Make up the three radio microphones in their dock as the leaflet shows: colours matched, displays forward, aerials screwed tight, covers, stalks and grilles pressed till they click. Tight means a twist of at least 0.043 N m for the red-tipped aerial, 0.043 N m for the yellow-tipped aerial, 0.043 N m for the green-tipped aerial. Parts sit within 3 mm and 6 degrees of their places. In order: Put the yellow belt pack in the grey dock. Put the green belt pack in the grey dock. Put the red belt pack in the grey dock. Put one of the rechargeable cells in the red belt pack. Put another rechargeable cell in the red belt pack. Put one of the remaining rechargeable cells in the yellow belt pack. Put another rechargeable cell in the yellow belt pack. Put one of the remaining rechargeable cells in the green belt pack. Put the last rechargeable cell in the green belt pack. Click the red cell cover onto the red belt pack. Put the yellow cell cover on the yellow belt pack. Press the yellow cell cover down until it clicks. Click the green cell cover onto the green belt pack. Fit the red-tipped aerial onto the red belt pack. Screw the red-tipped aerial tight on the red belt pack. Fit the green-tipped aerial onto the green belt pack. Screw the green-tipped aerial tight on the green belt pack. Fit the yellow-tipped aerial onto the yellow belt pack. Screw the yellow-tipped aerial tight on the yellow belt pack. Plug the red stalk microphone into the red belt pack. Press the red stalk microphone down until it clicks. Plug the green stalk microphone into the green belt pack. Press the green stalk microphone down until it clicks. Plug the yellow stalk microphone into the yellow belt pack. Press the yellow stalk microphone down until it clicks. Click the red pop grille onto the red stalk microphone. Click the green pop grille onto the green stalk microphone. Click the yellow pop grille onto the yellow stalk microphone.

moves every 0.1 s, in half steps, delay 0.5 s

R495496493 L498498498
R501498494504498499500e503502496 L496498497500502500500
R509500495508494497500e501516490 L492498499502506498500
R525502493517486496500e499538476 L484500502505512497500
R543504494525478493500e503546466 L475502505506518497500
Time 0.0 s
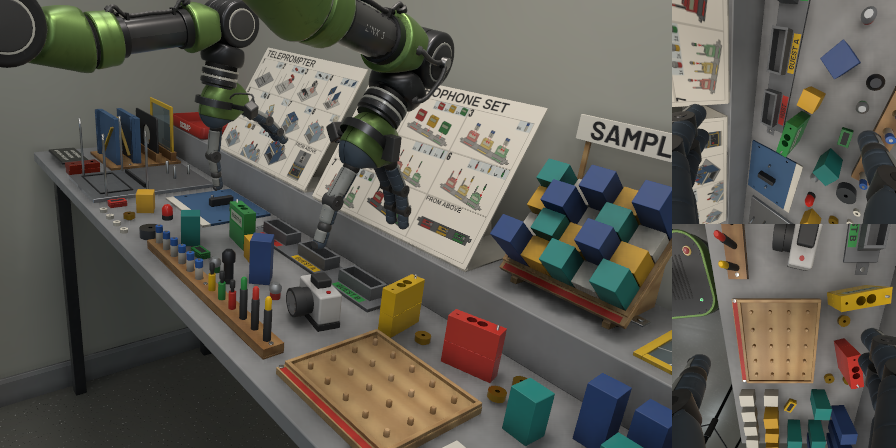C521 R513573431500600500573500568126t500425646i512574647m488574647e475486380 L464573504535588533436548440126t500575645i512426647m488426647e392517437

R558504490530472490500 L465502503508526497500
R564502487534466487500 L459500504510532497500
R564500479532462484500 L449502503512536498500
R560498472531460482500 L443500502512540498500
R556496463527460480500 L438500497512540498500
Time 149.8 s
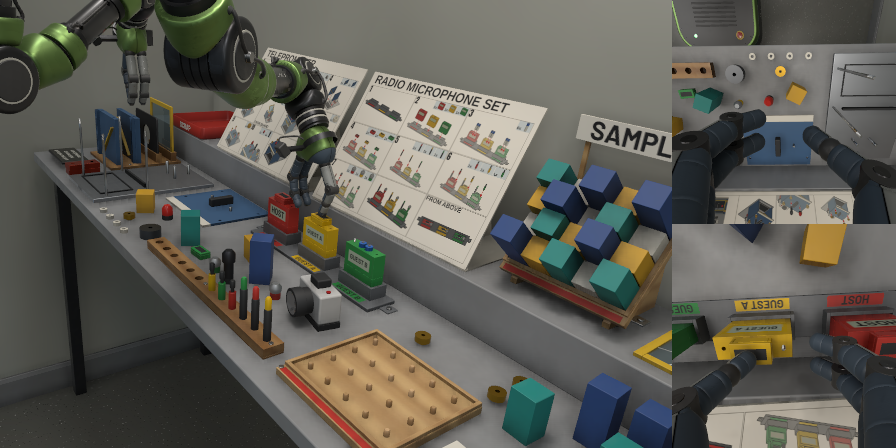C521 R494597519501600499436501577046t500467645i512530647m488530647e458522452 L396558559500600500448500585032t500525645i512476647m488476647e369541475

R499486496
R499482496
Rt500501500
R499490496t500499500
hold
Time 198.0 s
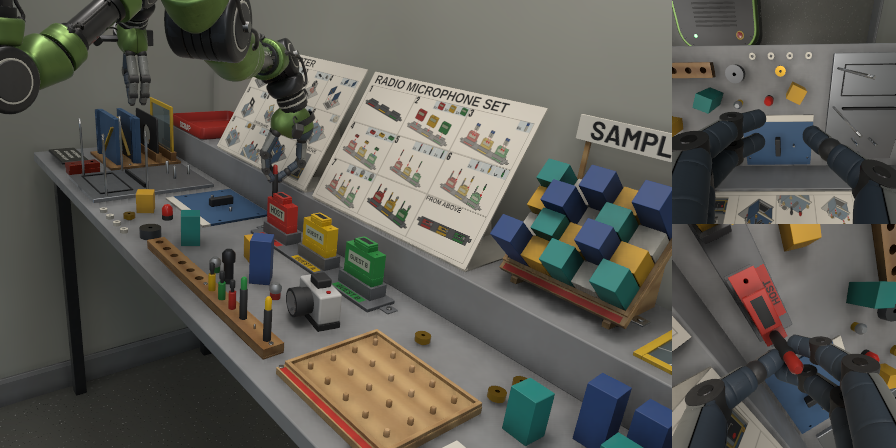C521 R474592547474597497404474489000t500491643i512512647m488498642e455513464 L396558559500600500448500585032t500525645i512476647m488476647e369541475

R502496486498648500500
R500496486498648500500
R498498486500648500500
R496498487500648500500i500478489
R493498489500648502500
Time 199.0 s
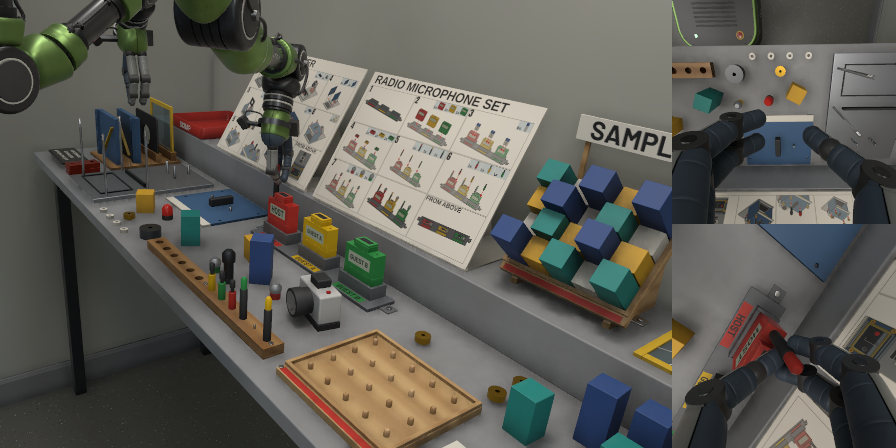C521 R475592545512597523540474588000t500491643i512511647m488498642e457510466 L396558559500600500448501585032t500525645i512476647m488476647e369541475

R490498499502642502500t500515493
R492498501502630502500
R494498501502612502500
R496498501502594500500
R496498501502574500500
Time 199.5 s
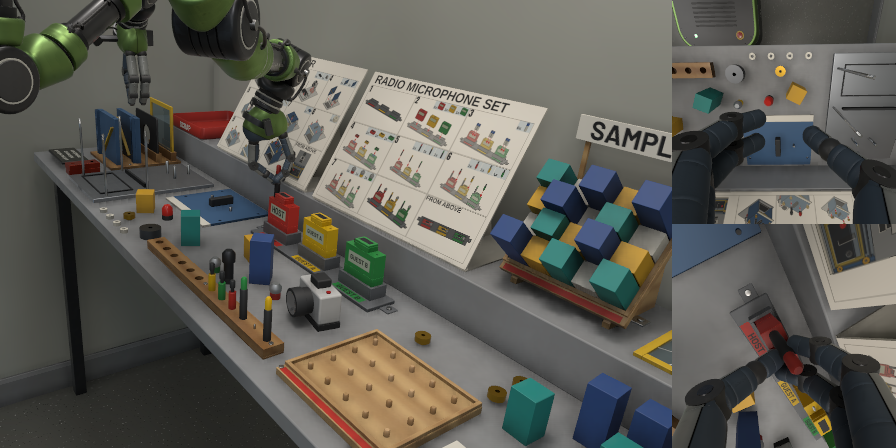C521 R474592545526597502596474508000t500491643i512511647m488498642e457514463 L396559559500600500448501585032t500525645i512476647m488476647e369541475

R498498500502556500500
R498498500502538500500
R498498498500522500500
R498498498
hold
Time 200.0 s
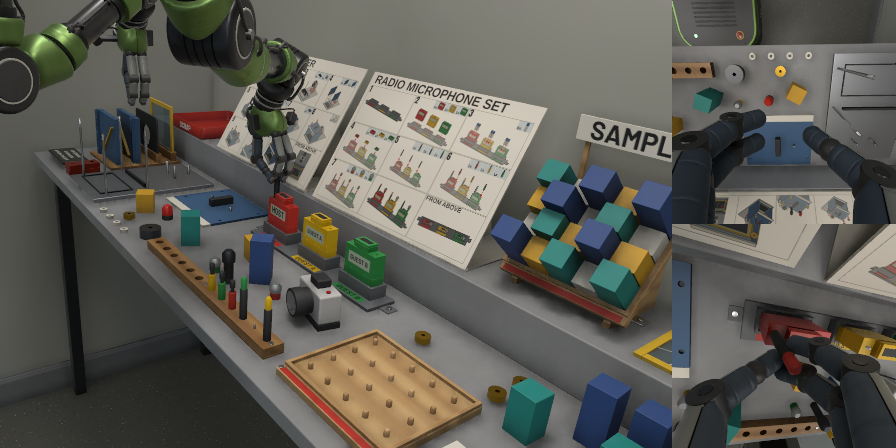C521 R473592545519597483574475437000t500491644i512511646m488498642e456516461 L396559559500600500448500585032t500525645i512476647m488476647e369541475

hold
hold
Rt500508497i500489496m500497499 Lt500495500i500505500m500505500
Rt500501500i500499500m500499500
Rt500499500i500501500m500501500 Lt500495500
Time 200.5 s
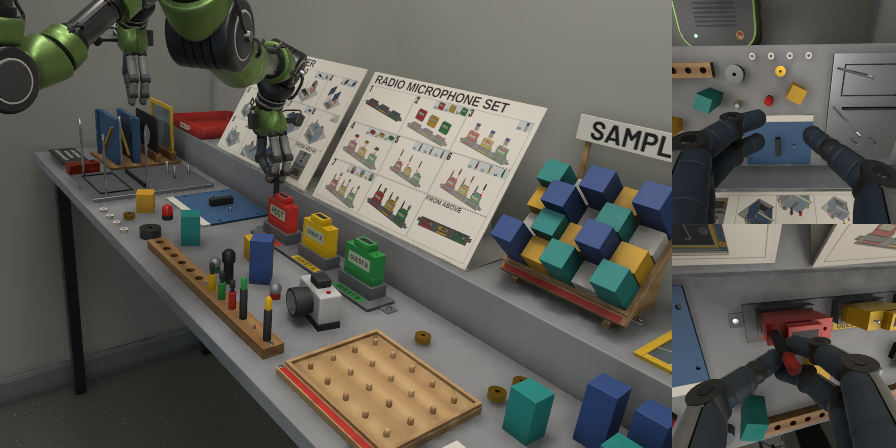C521 R473593545516597480562475426000t500491644i512511646m488498642e456516460 L396559559500600500448500585032t500525645i512476647m488476647e369541475

Rt500497500i500502500m500503500 Lt500494499i500505499m500504499
Rt500496500i500503499m500504500 Lt500499500i500501500m500501500
Rt500491500i500507499m500513501
Rt500488501i500510499m500518503
Rt500492501i500507500m500517503
Rt500496501m500511503
Rm500506501
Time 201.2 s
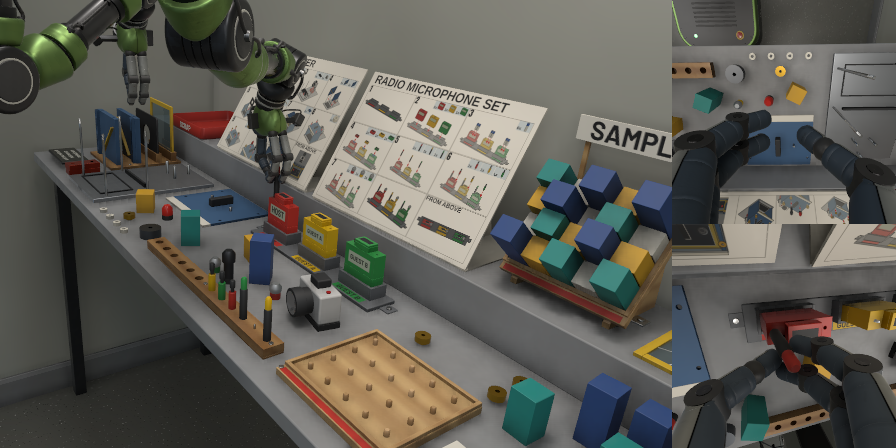C521 R472592545516597480562475426000t500489644i512514647m488500642e456516460 L396559559500600500448500585021t500519645i512481647m488481646e369541475

R501488496t500499500m500503501
R501470496
R501440492500496500500
R504410484500492500500m500501500
R510404457502476500500
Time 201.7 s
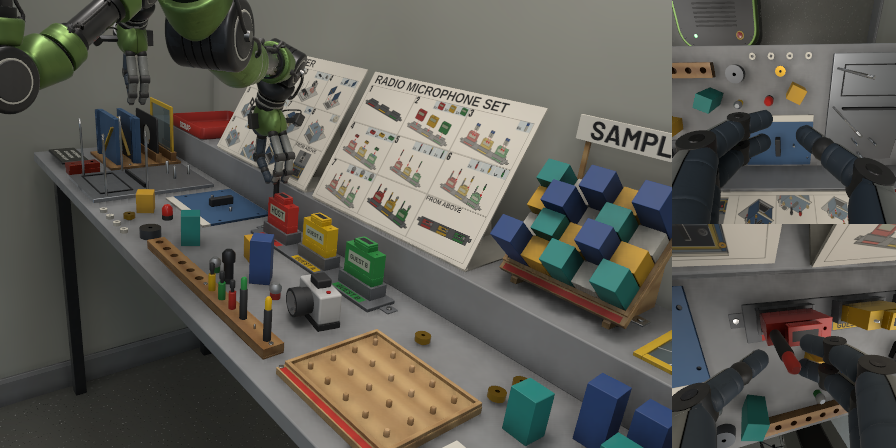C521 R473592545516597480562475426027t500477645i512522646m488520646e456516460 L396559559500600500448500585021t500519645i512482647m488482646e369541475

R522422416502452502500
R533450381503430505500
R544468363505416505500
R555476370514410500500 L503500490500496500500
R567476394527412492500 L511506479500490500500
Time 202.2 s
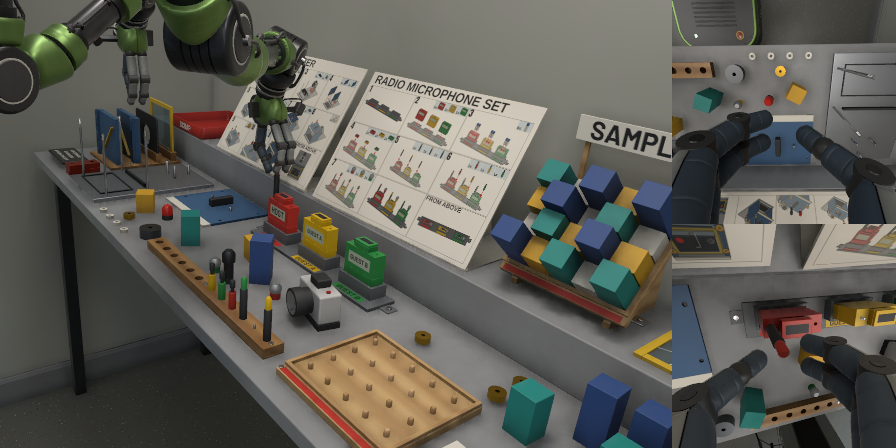C521 R473582544516597481564475427029t500477645i512522646m488522646e456520456 L396559559500600500448501585021t500519645i512482647m488482646e369541475

R582472421541416480500 L528514460498480498500
R597466441547422468500 L549522438499468494500
R606462450545426456500 L575528428504462486500
R610460453536430446500 L597530431511462479500
R606462452523434441500 L611528441516468472500
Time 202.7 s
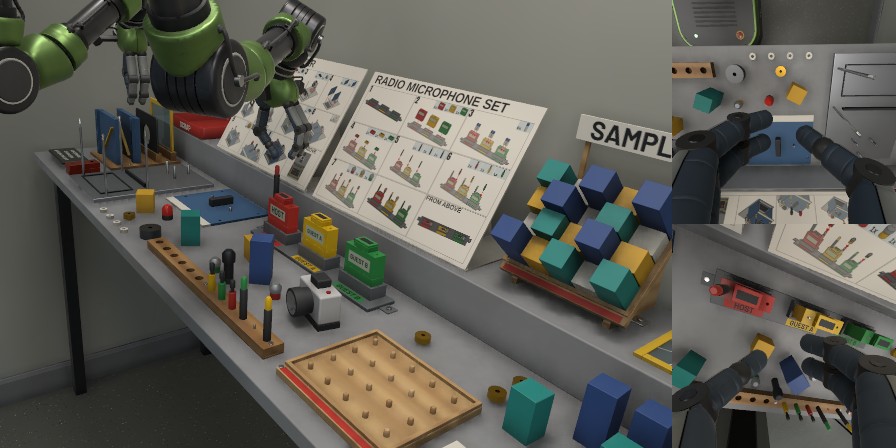C521 R482573522521598498592479467029t500477645i512522646m488522646e457532436 L397559558500600500447501585021t500519645i512482647m488482646e369541475

R596468449511438439500 L618526448515472464500
R582474449500444441500 L620524448510476459500
R570480449491450446500 L621522442504476454500
R557484452487456452500 L618522434498476453500
R547486452484462457500 L613520427493474452500
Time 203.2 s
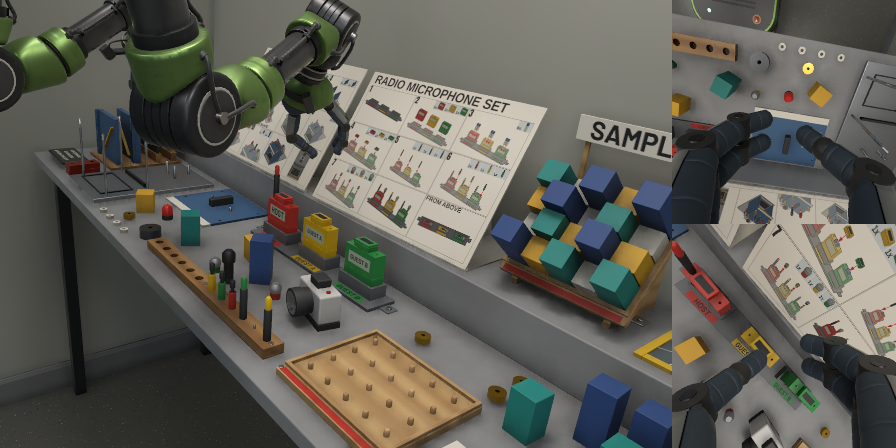C521 R503565512535584541590458509029t500477645i512522646m488522646e456538419 L410564547508600504430503571021t500519645i512482647m488481646e363540474

R541490453481466463500 L606518418484472453500
R535490452478468467500 L601516411478468455500
R533492450476468468500 L594514404472464458500
R532494446472468470500 L587516397465462461500
R528496441468468471500 L575516395462462466500
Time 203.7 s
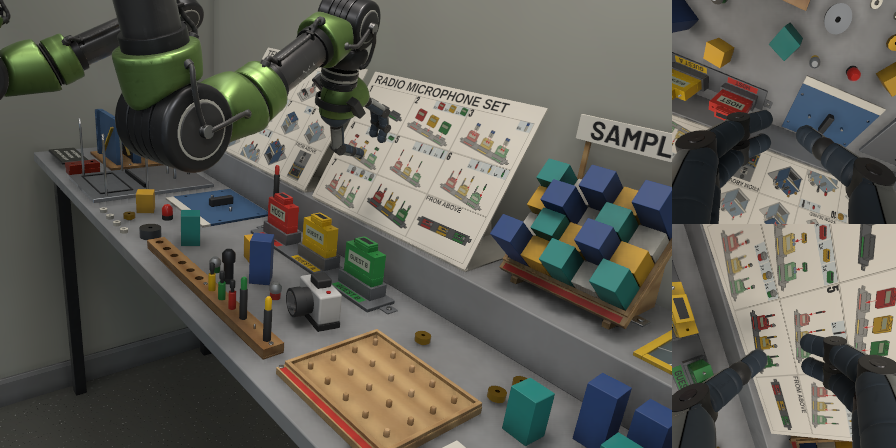C521 R519560502545569556558429540029t500477645i512522646m488522646e454539413 L436569536534593514421520558021t500519645i512482647m488481646e360540477

R528496433463466473500 L563516398460462472500
R528496419457462474500 L550516402460462480500
R528498405451460475500 L540516405462462486500
R522498388443458478500 L530518405463462493500
R518498373438456483500 L524520404462462499500
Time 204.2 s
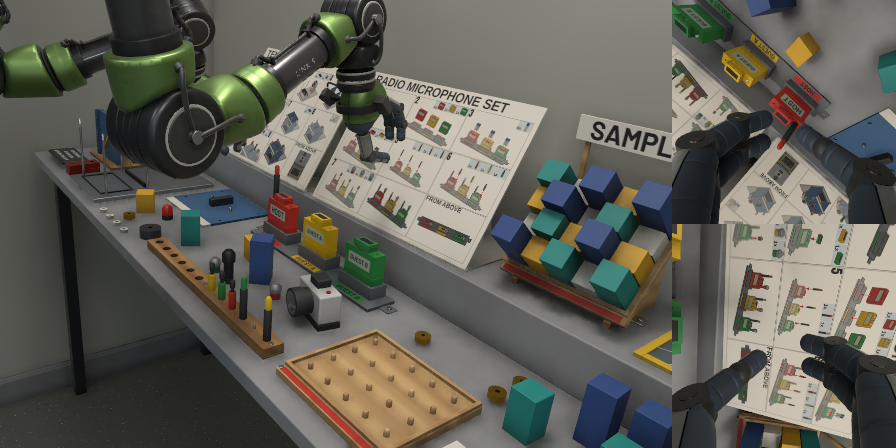C521 R526559493547567557532426560029t500477645i512522646m488522646e453540411 L455572520555582512420548535021t500519645i512482647m488481646e359540480

R507498364435458491500 L516524399463460505500
R498498358436462499500 L511530392464458511500
R488498357439466505500 L504536383467454520500
R478498357443468514500 L497542376470450526500
R466500358449470521500 L490548371479448533500
